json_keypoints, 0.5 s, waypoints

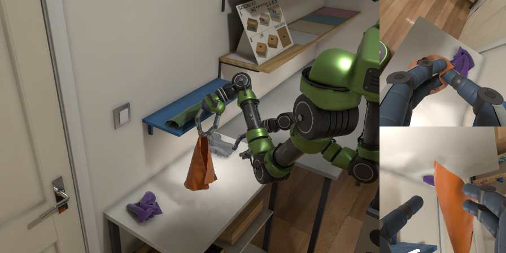R 504 -96 206, 32 70 -64, -91 42 0, 49, tips 0 -34 145, 12 33 146, -12 32 146. L 554 98 364, -4 60 -80, 88 41 26, 0, tips 0 7 146, 12 -3 147, -12 -5 148. Camera -189 1071 1093, 55 -67 -50, -76 -64 1
{"right": {"points": [465.0, -180.0, 283.4, 535.1, -111.1, 206.3, 472.3, -81.9, 206.4], "thumb": [0.0, -33.6, 145.2], "index": [11.5, 33.0, 146.3], "middle": [-11.5, 32.4, 146.3]}, "left": {"points": [558.9, 26.9, 460.0, 563.0, 102.5, 366.5, 545.5, 94.4, 361.2], "thumb": [0.0, 6.7, 146.4], "index": [11.5, -3.2, 147.0], "middle": [-11.5, -4.9, 147.6]}}

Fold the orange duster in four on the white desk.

{"right": {"points": [465.5, -178.7, 284.8, 534.8, -110.6, 206.4, 472.3, -81.6, 206.6], "thumb": [0.0, -33.1, 145.2], "index": [11.5, 33.3, 146.3], "middle": [-11.5, 31.9, 146.3]}, "left": {"points": [558.6, 28.0, 459.6, 563.2, 103.9, 366.2, 544.9, 95.3, 360.7], "thumb": [0.0, -7.3, 139.7], "index": [11.5, 6.7, 142.4], "middle": [-11.5, 6.5, 142.6]}}
